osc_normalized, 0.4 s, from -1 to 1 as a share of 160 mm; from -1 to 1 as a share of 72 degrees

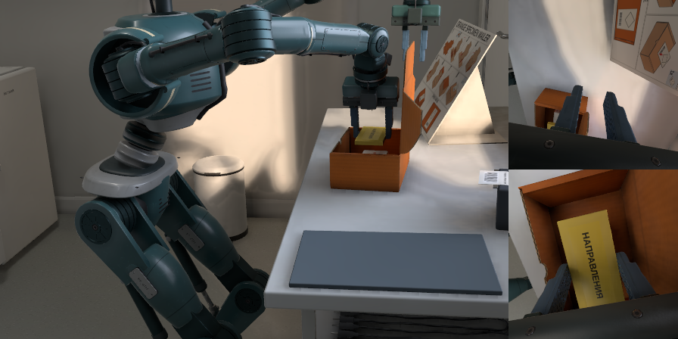R 501 -21 929, -1 27 -96, 100 0 0, 57. L 564 249 1048, -2 -11 -99, 100 -1 -2, 28. Base. Camera 693 -1413 1296, -30 90 -30, 95 30 -5

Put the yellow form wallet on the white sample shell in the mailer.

[0.002, 0.000, -0.212, 0.000, 0.000, 0.000, 0.01, 0.000, 0.000, 0.000, 0.000, 0.000, 0.000, 0.49, 0.000, 0.000, 0.000]
